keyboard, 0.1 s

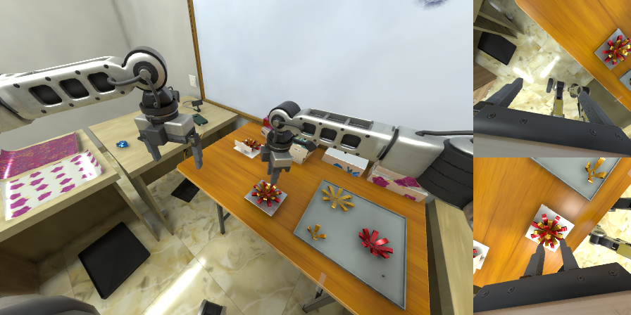R 115 380 351, 0 100 0, 7 0 -100, 30. L -153 269 306, 0 100 0, 97 0 -24, 110. Base. Camera 523, 0 65 76, 100 0 0

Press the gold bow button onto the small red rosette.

R> d1 r9 s4
